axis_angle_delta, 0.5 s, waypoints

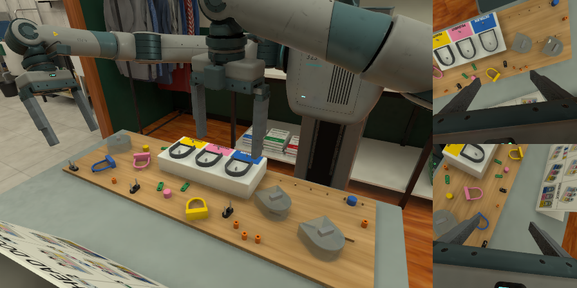R 711 -483 1021, 3 45 -89, 92 35 20, 128. L 593 -70 1069, -1 0 -100, 4 100 0, 128. Camera 971 186 1327, -69 -52 -50, -59 81 -3

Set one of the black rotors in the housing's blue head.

right position: 0.2 -9.8 4.7; rotation: -0.83 0.18 -0.53 31.6
left position: 0.0 0.0 0.0
